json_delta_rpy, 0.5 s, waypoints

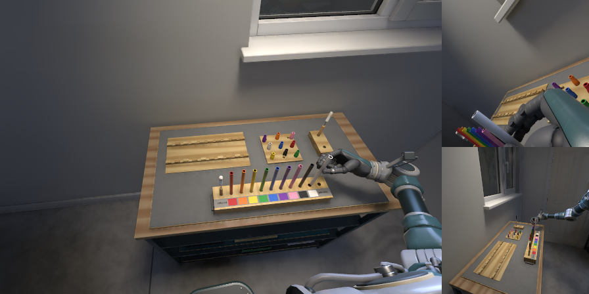R 400 -402 173, -16 98 -12, 99 16 0, 6, tips 15 36 124, 23 58 126, 7 58 125, -10 43 56, -22 42 51. Base. Head -10 52. Camera 125 -19 716, 61 -10 -79, -17 -98 0

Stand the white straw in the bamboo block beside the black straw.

{"arm": {"position": {"x": 1.9, "y": 0.3, "z": -13.4}, "rotation": {"roll": 0.7, "pitch": -0.1, "yaw": 0.0}, "grip": 0.00, "thumb": {"thumb_x": 0.0, "thumb_y": 11.0, "thumb_z": -4.0}, "index": {"index_x": -1.2, "index_y": -6.8, "index_z": -2.2}, "middle": {"middle_x": -0.5, "middle_y": -6.5, "middle_z": -2.8}, "ring": {"ring_x": -0.1, "ring_y": 0.2, "ring_z": -0.2}, "little": {"little_x": 0.6, "little_y": -0.8, "little_z": -0.3}}, "base": {"forward": 0.0, "left": -0.1, "turn_left": 0.0}}
